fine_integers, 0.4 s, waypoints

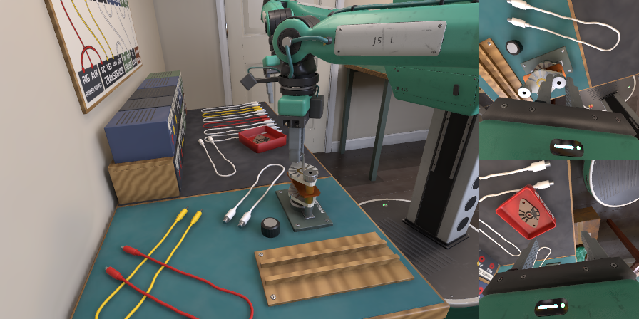R 494 -197 138, 7 26 -96, -96 29 1, 80. L 655 82 113, 0 1 -100, -74 -67 -1, 23. Base. Camera 956 490 359, -35 -82 -46, -90 43 -7
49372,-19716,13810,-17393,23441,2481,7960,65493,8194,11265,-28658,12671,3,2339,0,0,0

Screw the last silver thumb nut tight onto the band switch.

49375,-19668,13834,-17417,23450,2461,7960,65564,8354,11117,-20456,23802,149,1415,-20,14,4
